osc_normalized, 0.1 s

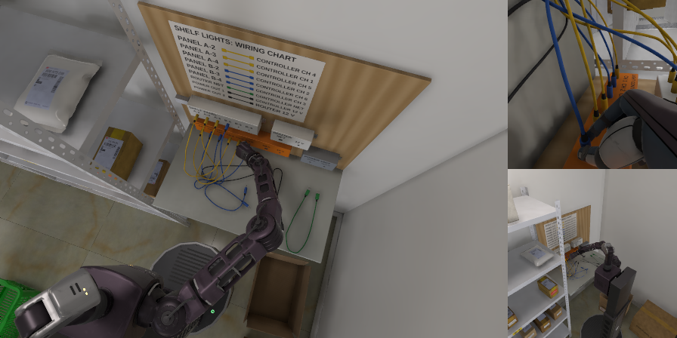R 669 -156 948, 70 0 -71, -1 100 0, 0, tips 11 30 104, 13 48 106, 5 38 53, -8 36 48, -18 35 43. Base. Camera 250 -314 1977, 31 10 -94, 31 -95 1

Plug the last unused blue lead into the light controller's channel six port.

[0.014, -0.001, 0.000, 0.004, -0.004, 0.046, 1.00, 0.000, 0.000, 0.000, 0.000, 0.000, 0.000, 0.000, 0.000, 0.000, 0.000, 0.000, 0.000, 0.000, 0.000, 0.000, 0.000, 0.000, 0.000]
